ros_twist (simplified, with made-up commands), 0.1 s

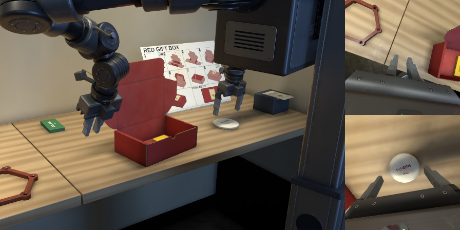R 420 -403 69, 15 -3 -99, -23 -97 0, 110. L 468 247 157, 44 -4 -90, -10 -100 0, 23. Base. Camera -368 955 590, 58 -74 -33, -78 -62 4

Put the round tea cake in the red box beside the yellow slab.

right_twist: {linear: {x: 0.000, y: 0.007, z: -0.106}, angular: {x: 0.00, y: 0.00, z: 0.00}}
right_gripper: {position: 0.110}
left_twist: {linear: {x: 0.000, y: 0.000, z: 0.000}, angular: {x: 0.00, y: 0.00, z: 0.00}}
left_gripper: {position: 0.023}
cmd_vel: {linear: {x: 0.000, y: 0.000}, angular: {z: 0.00}}
